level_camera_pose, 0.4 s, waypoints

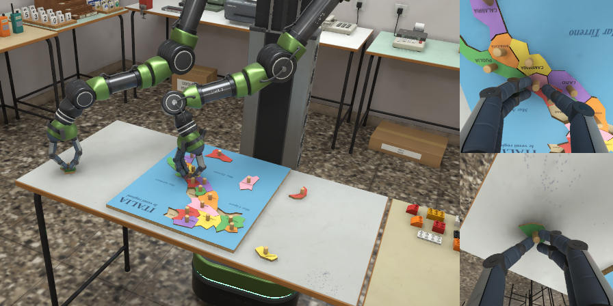R -468 797 1284, 9 99 -9, 93 -5 37, 4, tips 0 -12 145, 12 11 147, -12 7 146. L -78 793 1263, -2 100 5, 85 4 -52, 16, tips 0 17 146, 12 -16 147, -12 -15 146. Base. Camera 828, 3 49 87, 100 -6 0
R383699571509599491593495537004t500500500i500500500m500500500 L481698566498600505585504448016t500500500i500500500m500500500 B500500500

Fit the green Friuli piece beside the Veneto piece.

R387689568509599491594495532000t500502499i500497499 L485691564497600504585505448016t500499500
